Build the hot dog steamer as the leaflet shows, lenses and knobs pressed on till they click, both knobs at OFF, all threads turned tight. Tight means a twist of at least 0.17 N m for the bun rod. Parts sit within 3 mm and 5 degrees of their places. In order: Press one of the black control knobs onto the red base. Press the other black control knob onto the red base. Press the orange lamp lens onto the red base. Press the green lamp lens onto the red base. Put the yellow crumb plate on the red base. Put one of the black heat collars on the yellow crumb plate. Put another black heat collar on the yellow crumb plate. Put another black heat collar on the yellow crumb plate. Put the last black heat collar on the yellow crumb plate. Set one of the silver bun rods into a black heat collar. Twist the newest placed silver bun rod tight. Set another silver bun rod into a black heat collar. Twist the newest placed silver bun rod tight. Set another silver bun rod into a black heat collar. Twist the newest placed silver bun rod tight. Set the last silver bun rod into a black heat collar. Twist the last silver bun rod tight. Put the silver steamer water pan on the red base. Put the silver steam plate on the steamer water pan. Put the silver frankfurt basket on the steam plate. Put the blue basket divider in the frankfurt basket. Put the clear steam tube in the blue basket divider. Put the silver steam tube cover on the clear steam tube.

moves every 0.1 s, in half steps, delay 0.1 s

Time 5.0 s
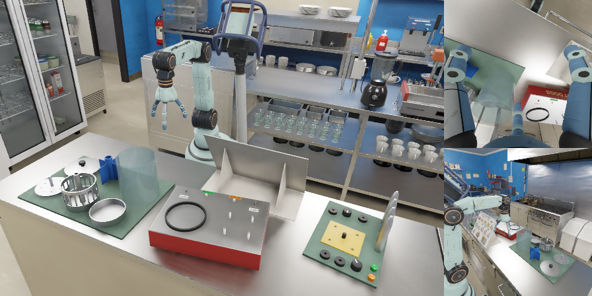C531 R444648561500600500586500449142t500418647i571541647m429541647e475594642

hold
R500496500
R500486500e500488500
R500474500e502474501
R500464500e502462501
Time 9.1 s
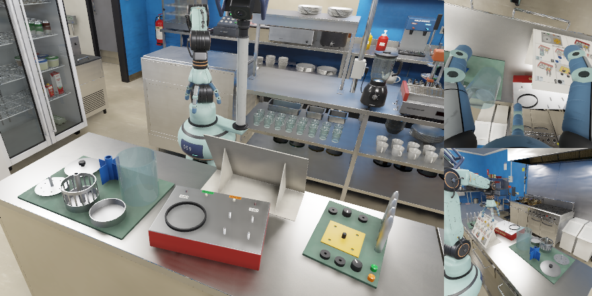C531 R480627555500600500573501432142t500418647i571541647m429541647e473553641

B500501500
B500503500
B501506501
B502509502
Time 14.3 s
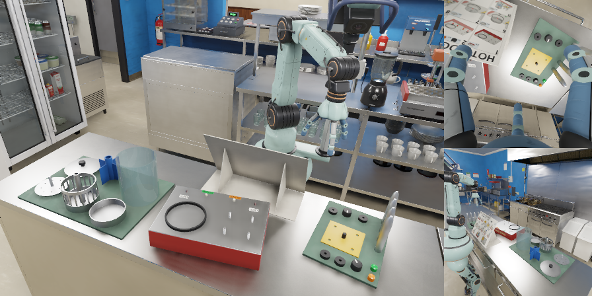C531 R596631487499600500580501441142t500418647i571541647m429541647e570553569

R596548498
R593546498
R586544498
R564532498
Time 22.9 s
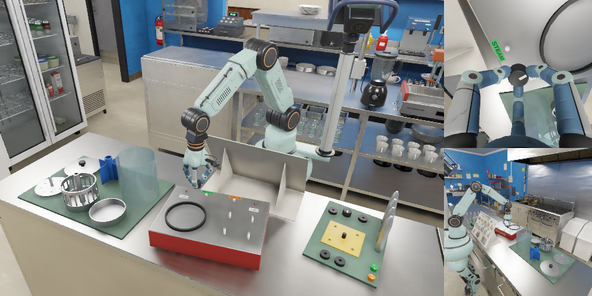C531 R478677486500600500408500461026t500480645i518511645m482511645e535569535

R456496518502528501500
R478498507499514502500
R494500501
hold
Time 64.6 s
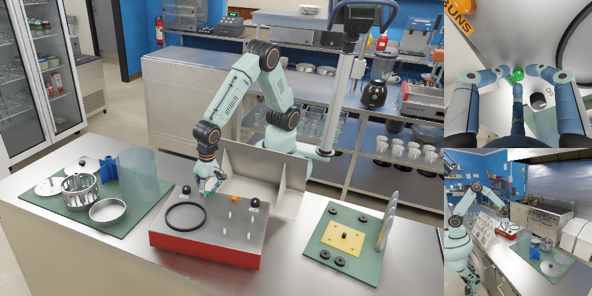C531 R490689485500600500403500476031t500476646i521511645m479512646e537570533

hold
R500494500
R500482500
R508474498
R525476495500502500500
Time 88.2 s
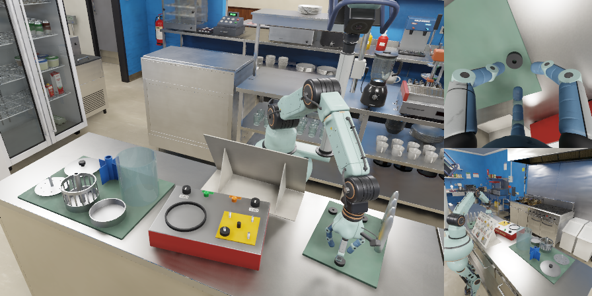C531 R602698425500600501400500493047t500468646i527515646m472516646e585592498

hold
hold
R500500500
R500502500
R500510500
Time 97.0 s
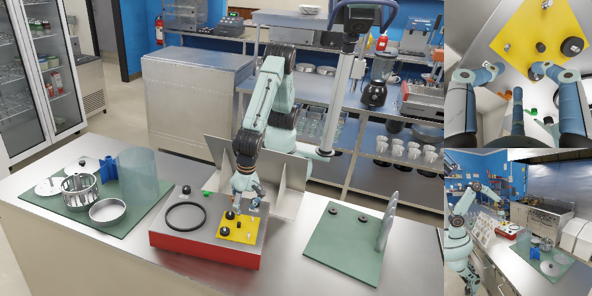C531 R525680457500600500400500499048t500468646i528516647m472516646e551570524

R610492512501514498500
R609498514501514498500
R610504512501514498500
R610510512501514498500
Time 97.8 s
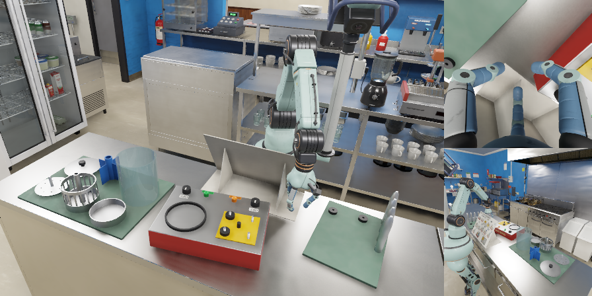C531 R573681462499600500402499520048t500468646i528516647m472516646e570563530

R600526534501510498500
R594532543499508497500
R591536550
R587540557501502498500
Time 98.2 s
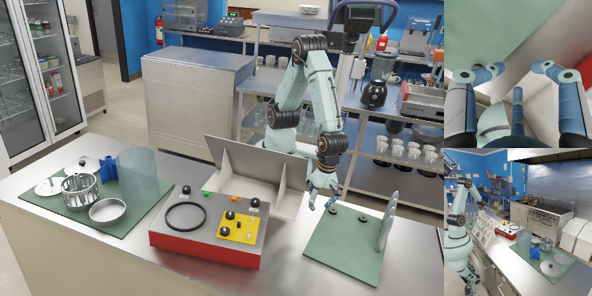C531 R594687471500600500404500527048t500468646i528516647m472516646e578563531

R583542559501502498500
R577542558
R562534547
R544524535500502500500
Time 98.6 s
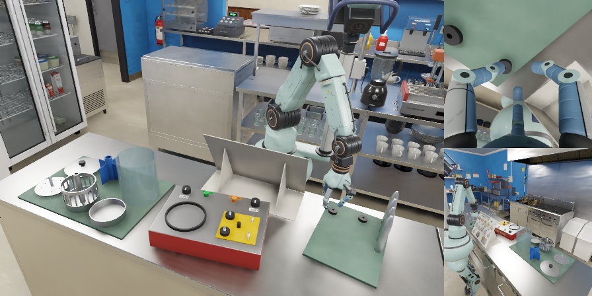C531 R612696483500600500404500528048t500468646i528516647m472516646e586564530

R525514520
R512506508501500498500
hold
hold
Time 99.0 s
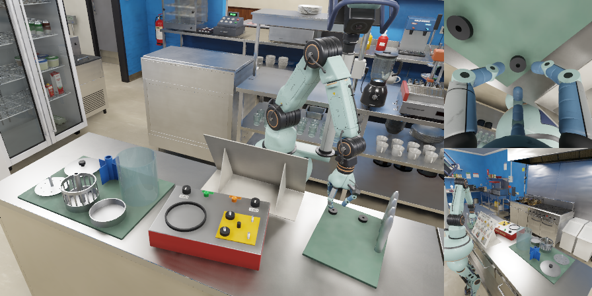C531 R617699487500600500404500528048t500468646i528516647m472516646e590565530

hold
R500510500
R500522500
R500532500
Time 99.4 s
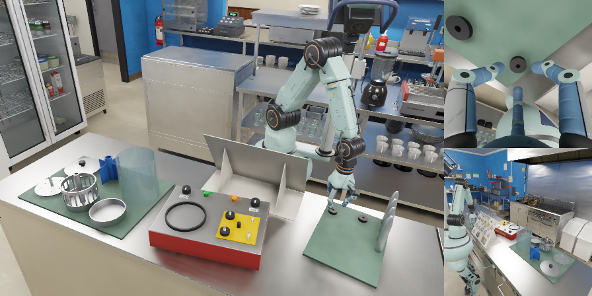C531 R617700487500600500404500528048t500468646i528516647m472516646e590565529

R501538498
R501534498
R500524500
R499512502
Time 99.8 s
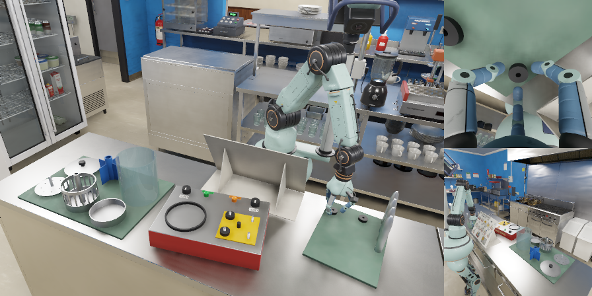C531 R617707487500600500404500528048t500468646i528516647m472516646e593569524

hold
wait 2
Rt500504500i495497500m504498500
hold
Rt500504500i495497500m504498500
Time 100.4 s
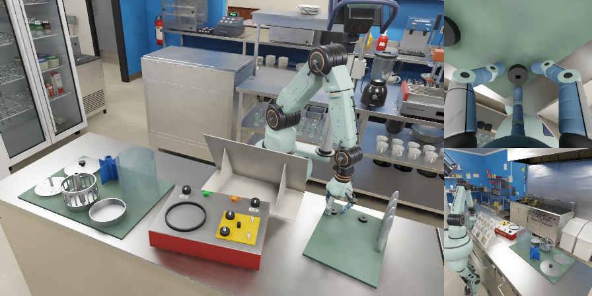C531 R617708487500600500404500528046t500469646i527515647m473516646e593570523

Rt500504500i495497500m504498500
Rt500504500i495497500m504498500
Rt500504501i495497500
Rt500504500i495497499m504498500
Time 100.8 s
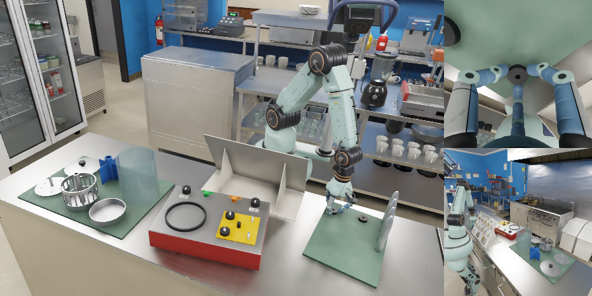C531 R617708487500600500404500528033t500475646i520512647m478513646e593570523

Rt500505500i498499500m504498500
Rt500503499i496498498m503498499
Rt500507497i489494495m509494496
Rt500509496i487492493m511493494
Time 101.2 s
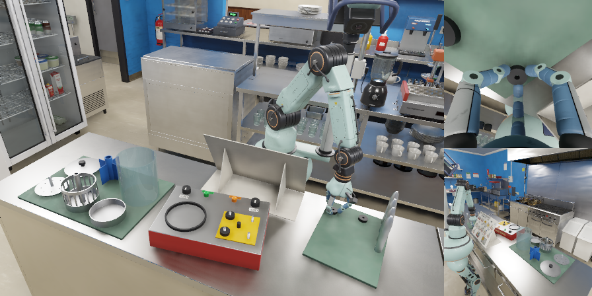C531 R617708487500600500404500528029t500477647i518511647m480512647e593570523

hold
R501494498
R499480497i489493495
R490472493
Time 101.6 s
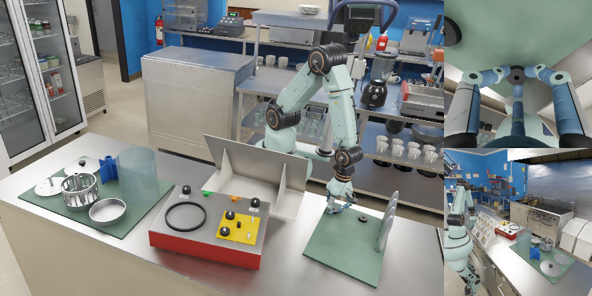C531 R617707487500600500404500528027t500478647i517510646m480511646e593570524

R476472486500502500500
R457472471500504500500
R438470455500506500500
R425468446500508500500
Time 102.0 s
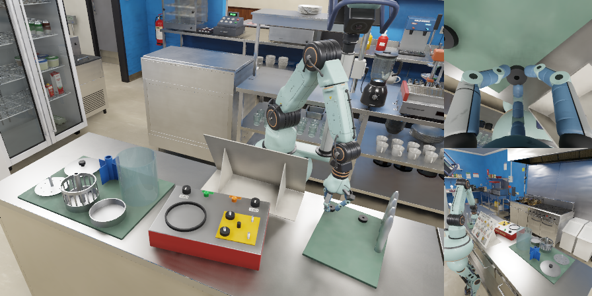C531 R610701482500600500405500530027t500478647i517510646m481511646e589567526

R420468443500508500500t500510496i488493494m511494495
R417468444499506502500t500511495i487492493m513493494
R417470444499506502500t500509496i488492494m511493495
R416470445501506503500t500511495i487491493m512492494
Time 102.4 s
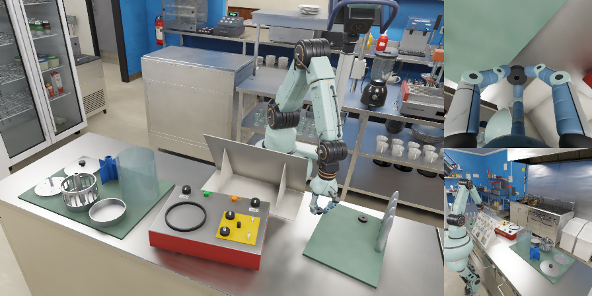C531 R593694470501600500406501535027t500478646i517510646m481512646e579566526

R412470445502506501500t500509496i488492494m511493495
R411470446500504500500t500511495i487492493m512492494
R411470449499504502500t500509496i488493494m511493495
R410468451499504502500i489493495m510494496
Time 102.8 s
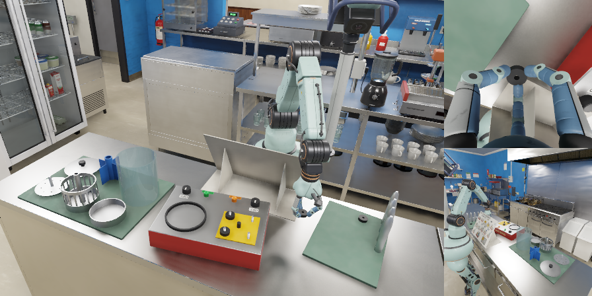C531 R574687458501600500408501539027t500478646i517510646m481512646e572567524

R412470452i488493494m511493495
R411470449499502502500i489493495
R411470449499504502500m510494495
R410470451499504502500t500510496i488492494m512493494
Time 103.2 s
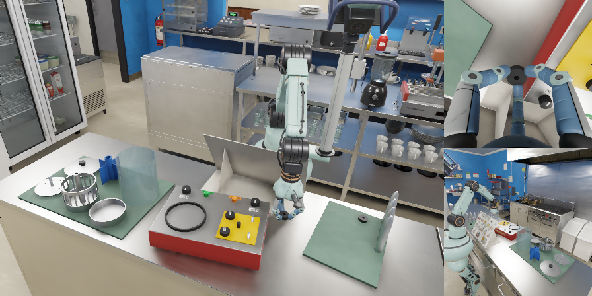C531 R554681447500600500409500541027t500478646i517510646m480511646e564570520

R412470452499504502500t500509496m511493495
R415470451t500511496i487492493m512492494
R420472455500502500500t500512495i485491492m514491493
R433478464500502500500t500513495i484490492m515491493
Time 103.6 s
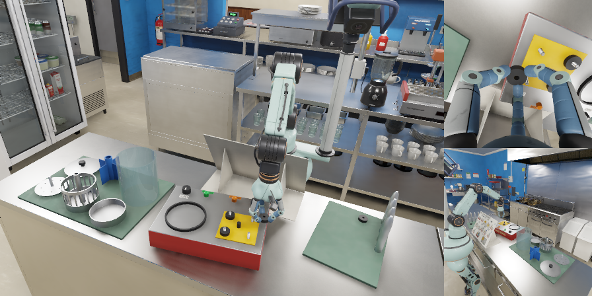C531 R535674436500600500410500543027t500478646i517510646m481511646e557575514

R450484473499502502500t500509496i490493495m510494495
R472492484
R490496493
hold
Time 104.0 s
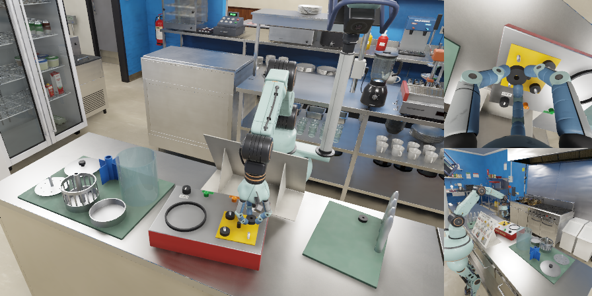C531 R526671431500600500410500544027t500478646i517510646m481511646e552581510

hold
hold
R498514499
R497528498
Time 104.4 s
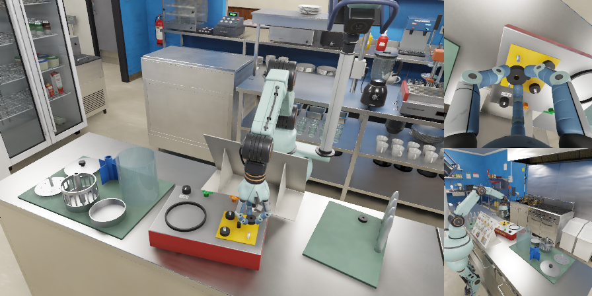C531 R526671431500600500410500544027t500478646i517510646m481511646e552581510

R497540498
R497544498498500499500
R498538499
R500528500
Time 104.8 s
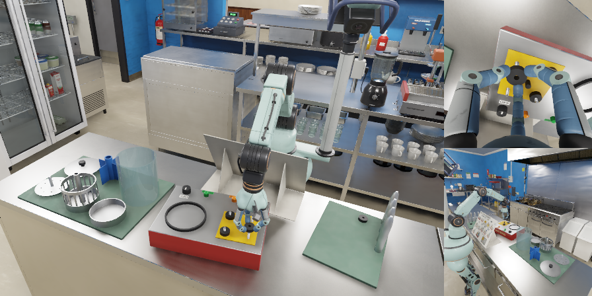C531 R525680431500600499410501544027t500478646i517510646m481511646e551583508

R500518500
R501514498
R500508500
hold
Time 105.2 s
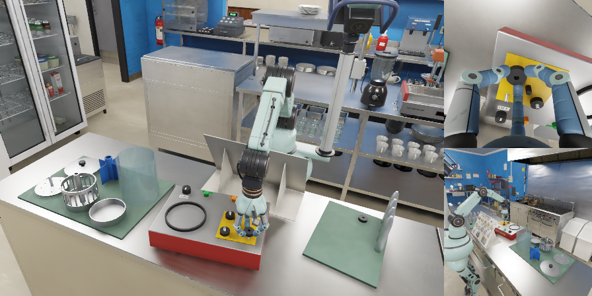C531 R525684431500600499410501544027t500478646i517510646m481511646e550585507

R500500500
hold
R500502500
R500512500
R500522500
R500524500
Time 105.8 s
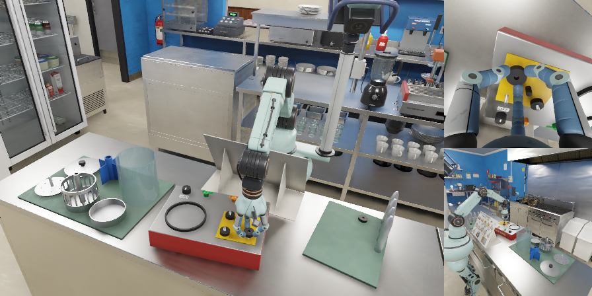C531 R525685431500600499410501544027t500478646i517510646m481511646e550585506

R500518500
R500510500
R500504500
hold
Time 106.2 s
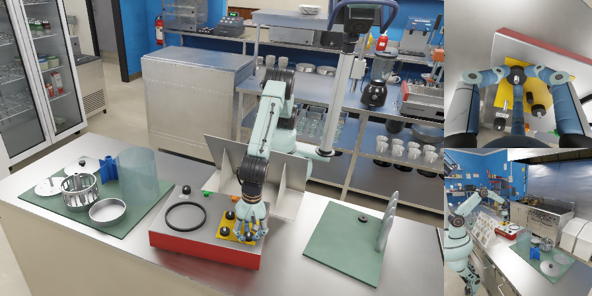C531 R525689431500600499410501544027t500478646i517510646m481511646e550587505

hold
Rt500505498i495497498m505496498
Rt500500501i499500500m501500500
R500500500t500498500i502501500m498501500
Rt500496500i503502500m497502500
R500500500t500492500i510505500m492504500
Rt500492500i509505500
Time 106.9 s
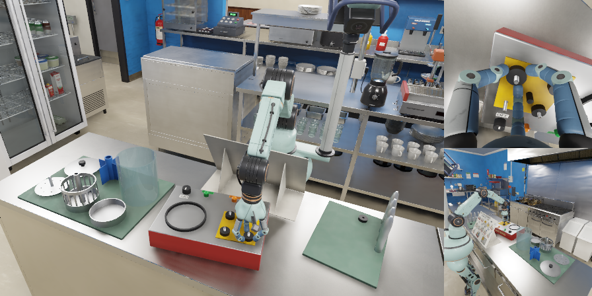C531 R525689431500600499410501544034t500474647i520511647m478513646e549587505

Rt500496500i506504500m496502501
hold
hold
hold
R500492500
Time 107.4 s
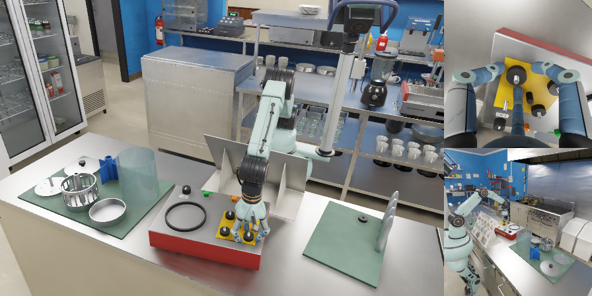C531 R525689431500600499410501544048t500468647i528516647m472516647e550587505

R500480500
R511476498500490500500
R531482494500474500500
R557494495500452500500
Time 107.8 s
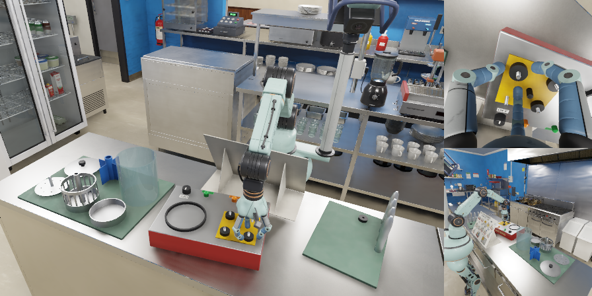C531 R527685430500600499408501539048t500468647i528516647m473516647e550585506

R583502503500432500500
R599506515499424502500
R601508530499430502500
R603512541500432500500
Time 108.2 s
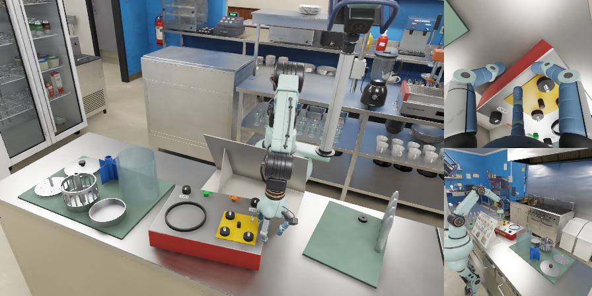C531 R545686432500600499400500491048t500468647i528516647m473516647e558582507

R602512546501436498500
R602514546503436499500
R599512543502438501500
R600512544500436500500
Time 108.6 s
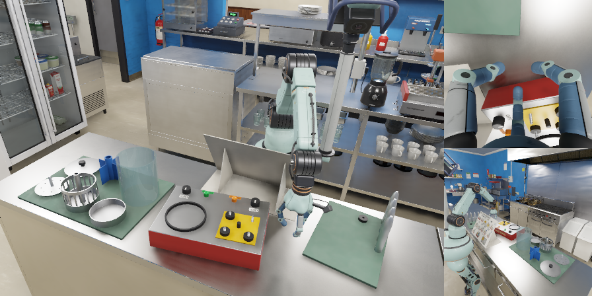C531 R567688442500600499416499445048t500468647i528516647m473516647e567575513

R602514546501434498500
R599514543501438498500
R600514544501438498500
R600512544501438498500
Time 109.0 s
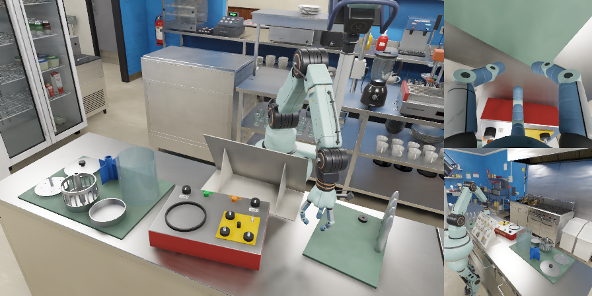C531 R589691452500600499452499412048t500468647i528516647m473516647e577572517

R599512546503438499500
R600512544501436498500
R602514546501436498500
R600514544500438500500
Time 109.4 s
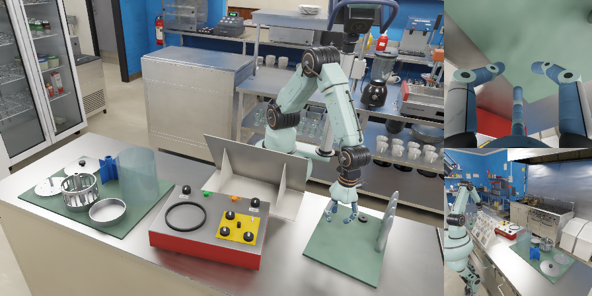C531 R611694462500600500498500400048t500468647i528516647m473516647e586571520

R599514546500438500500
R599514546501438498500
R593512542501442498500
R578510534501450498500
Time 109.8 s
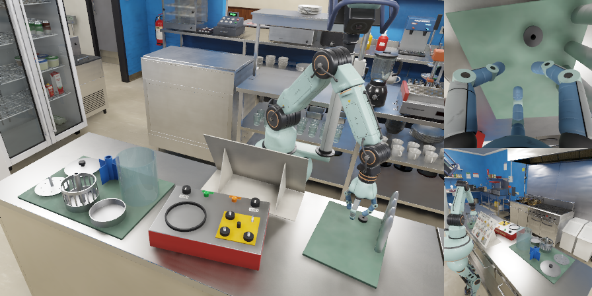C531 R633697472499600500543500410048t500468647i528516647m473516647e597572522

R555508526501466498500
R531504514501480498500
R513500506
R502500501
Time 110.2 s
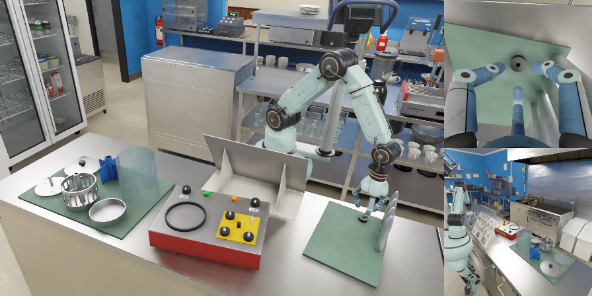C531 R643698476500600500563500422048t500468647i528516647m473516647e604573523

hold
hold
R498510499
R498522499
R498536499
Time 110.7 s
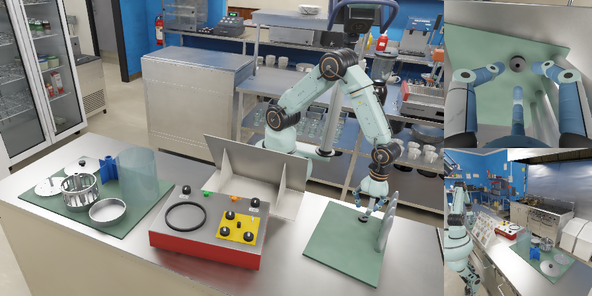C531 R643699476500600500562500422048t500468647i528516647m473516647e604574523

R500540500
R500534500
R500524500
R500514500
